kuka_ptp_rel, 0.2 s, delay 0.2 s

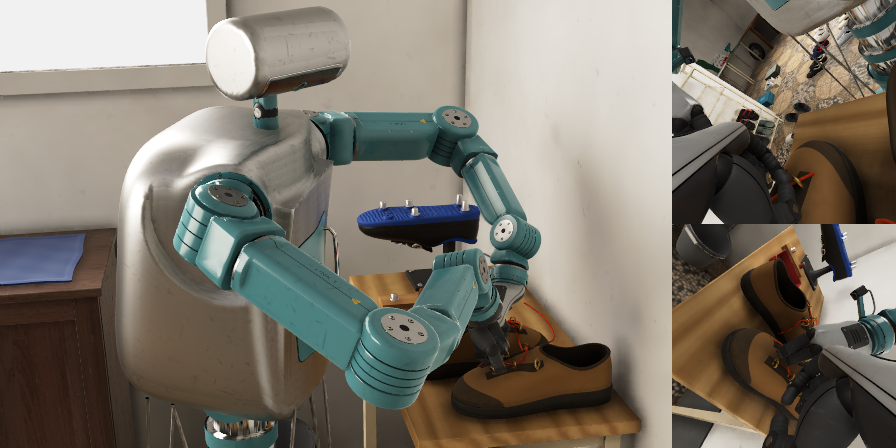R joints 75 30 -85 115 53 -58 -15, 443 -9 120, 42 -8 -90, -5 99 -11, 4, tips 17 33 106, 18 61 108, 6 43 74. L joints 94 39 -115 101 119 -37 -76, 426 96 74, 14 -7 -99, 37 93 -1, 0, tips 18 -40 106, 19 -50 108, 7 -45 63. Torso joints 300. Base. Camera 469 -1337 817, -20 92 -32, 98 21 -2

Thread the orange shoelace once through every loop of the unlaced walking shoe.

R: PTP_REL {A1 -3.35, A2 0.62, A3 -0.66, A4 4.08, A5 -8.83, A6 -0.35, A7 5.09}
R: GRIP(4.1)
L: PTP_REL {A1 0.03, A2 0.00, A3 -0.03, A4 0.05, A5 -0.04, A6 0.03, A7 0.06}
